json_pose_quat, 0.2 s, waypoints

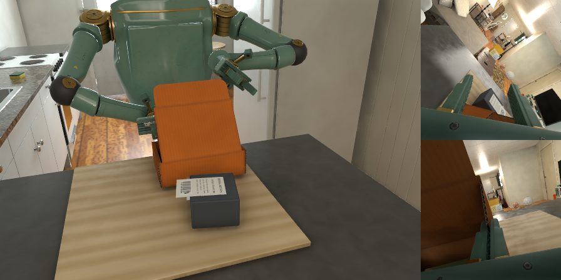R 474 -105 140, 99 -6 15, -5 -100 -4, 2. L 471 168 248, 99 5 -13, 13 -77 63, 55. Base. Camera 1361 -188 509, -88 24 -42, 28 96 -3
{"right": {"position": [0.474, -0.105, 0.140], "rotation": [0.007, 0.650, -0.031, 0.759], "gripper": 0.002}, "left": {"position": [0.471, 0.168, 0.248], "rotation": [0.204, 0.703, 0.271, 0.625], "gripper": 0.055}, "base": [0.000, 0.000, 0.000]}

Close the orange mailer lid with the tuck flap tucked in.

{"right": {"position": [0.473, -0.104, 0.140], "rotation": [0.005, 0.650, -0.031, 0.760], "gripper": 0.000}, "left": {"position": [0.496, 0.152, 0.281], "rotation": [0.232, 0.734, 0.361, 0.527]}}
